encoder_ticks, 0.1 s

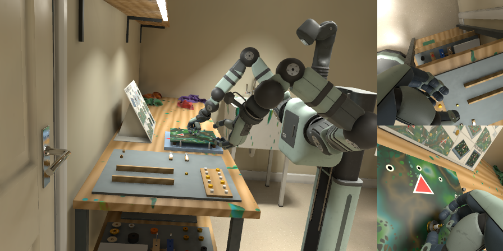R joints 147 17 -9 118 28 7 27, 467 -407 50, 0 0 -100, 63 -78 0, 13, tips 14 22 90, 14 58 92, 5 37 62, -8 34 55. L joints 145 72 68 93 85 -38 66, 473 335 267, 56 -79 -24, 14 -19 97, 25, tips 12 -21 105, 18 -58 106, 4 -58 106, -10 -58 102. Torso joints 622. Base. Camera 622 1201 500, -8 -97 -24, -99 5 9
3717,2242,1951,3394,2365,2132,2358,13,14,22,90,14,58,92,5,37,62,-8,34,55,3703,2869,2817,3101,3010,1612,2794,25,12,-21,105,18,-58,106,4,-58,106,-10,-58,102,622,0,0,2048

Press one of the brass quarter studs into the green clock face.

3787,2352,1857,3409,2166,2185,1960,13,14,22,90,14,57,92,5,37,62,-8,34,55,3703,2869,2817,3101,3009,1613,2794,25,12,-20,105,18,-58,106,4,-58,106,-10,-58,102,622,0,0,2048
